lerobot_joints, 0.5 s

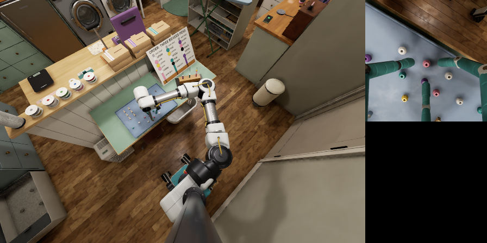R joints 96 41 -88 112 89 -92 -20, 581 -131 48, 0 0 -100, -2 100 0, 45, tips 0 -29 199, 25 15 199, -25 14 199. Torso joints 253. Base. Camera 130 -44 951, 27 -24 -93, -66 -75 0
{"j1.pos": 95.6, "j2.pos": 41.2, "j3.pos": -87.9, "j4.pos": 112.2, "j5.pos": 89.0, "j6.pos": -91.6, "j7.pos": -20.3, "grip.pos": 26, "thumb_x.pos": 0.0, "thumb_y.pos": -29.3, "thumb_z.pos": 199.4, "index_x.pos": 25.0, "index_y.pos": 14.8, "index_z.pos": 199.4, "middle_x.pos": -25.2, "middle_y.pos": 14.4, "middle_z.pos": 199.3, "t1.pos": 253.4, "forward.pos": 0.0, "left.pos": 0.0, "turn_left.pos": 0.0}

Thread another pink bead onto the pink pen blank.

{"j1.pos": 93.9, "j2.pos": 41.2, "j3.pos": -90.1, "j4.pos": 112.1, "j5.pos": 86.5, "j6.pos": -89.0, "j7.pos": -20.3, "grip.pos": 16, "thumb_x.pos": 0.0, "thumb_y.pos": -21.3, "thumb_z.pos": 198.4, "index_x.pos": 17.2, "index_y.pos": 10.1, "index_z.pos": 198.4, "middle_x.pos": -17.9, "middle_y.pos": 10.1, "middle_z.pos": 198.3, "t1.pos": 253.0, "forward.pos": 0.0, "left.pos": 0.0, "turn_left.pos": 0.0}
